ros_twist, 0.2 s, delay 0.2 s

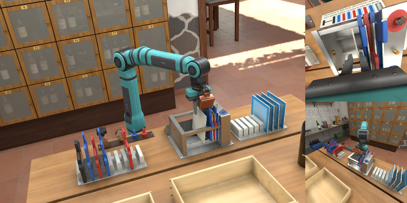R 488 330 1073, 1 -5 -100, -20 98 -5, 20. Base. Camera 1771 101 1829, -89 1 -46, 7 99 -12

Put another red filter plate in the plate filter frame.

twist: {linear: {x: 0.006, y: -0.025, z: 0.128}, angular: {x: 0.00, y: 0.00, z: 0.00}}
gripper: {position: 0.020}
cmd_vel: {linear: {x: 0.000, y: 0.000}, angular: {z: 0.00}}
